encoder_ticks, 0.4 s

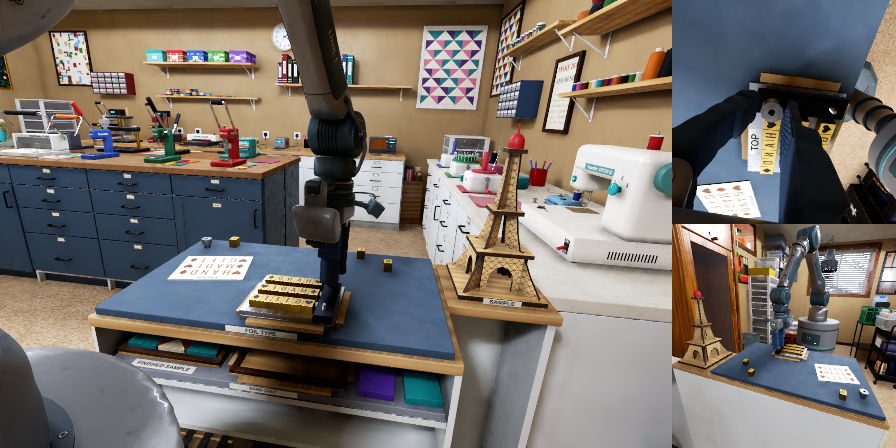R joints 5 37 110 -1 36 -99, 530 -44 66, -6 0 -100, -100 -7 6, 30. Torso joints 206. Base. Camera 11 -259 340, 89 35 -30, 38 -92 3
2103,2474,3299,2041,2453,926,30,206,0,0,2048

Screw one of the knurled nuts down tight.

2095,2476,3297,1972,2438,406,30,206,0,0,2048
